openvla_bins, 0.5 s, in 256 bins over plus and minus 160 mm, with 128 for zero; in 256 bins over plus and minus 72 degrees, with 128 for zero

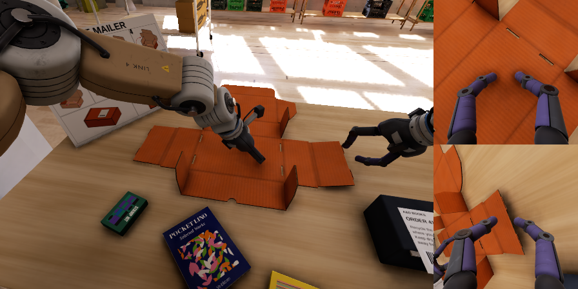R 354 18 542, -26 29 92, 68 73 -3, 29, tips 0 -23 146, 0 22 146. L 100 24 590, 45 40 80, 55 58 -60, 33, tips 0 25 146, 0 -24 147. Base. Head 9 44. Camera 446, 0 -72 -69

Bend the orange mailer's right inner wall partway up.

98 132 139 128 128 128 59 128 128 128 128 128 128 128 128 128 128 128 128 86 128 126 127 128 128 128 128 128 128 128 128
